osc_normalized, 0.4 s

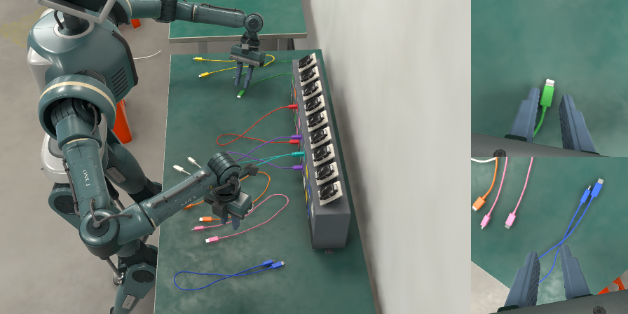R 405 -371 177, 4 6 -100, 83 -56 0, 24. L 456 328 45, -22 -42 -88, -88 47 0, 24. Base. Camera 422 -1351 1427, 0 69 -72, 100 -3 -2

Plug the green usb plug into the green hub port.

[0.000, 0.000, 0.000, 0.000, 0.000, 0.000, 0.57, 0.008, 0.001, -0.151, 0.004, 0.003, -0.009, 0.56, 0.000, 0.000, 0.000]
